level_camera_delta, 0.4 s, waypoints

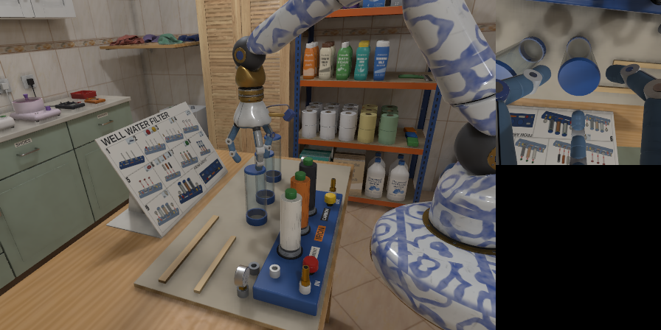R 3 310 728, 1 100 0, -72 0 -69, 69, tips 0 -42 147, 37 21 147, -37 21 147. Base. Camera 1308, -2 41 91, 100 4 0

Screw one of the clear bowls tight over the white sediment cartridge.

R501530499500499501499t500500500i500500500m500500500 B500500500
